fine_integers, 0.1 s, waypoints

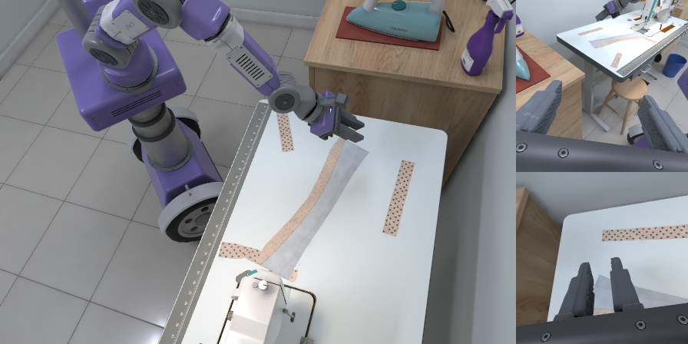R 449 -608 144, 65 -38 -66, -59 -80 -11, 24. L 478 86 286, -7 -93 -36, -99 11 -7, 94. Camera 73 -1050 935, 13 50 -86, 89 -44 -12
44888,-60828,14397,25734,-9142,12073,2389,47794,8563,28555,13590,-15887,10075,9400

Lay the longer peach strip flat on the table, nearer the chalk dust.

48700,-63383,12124,24563,-10243,10838,2388,47820,8574,28537,13579,-15882,10068,9400
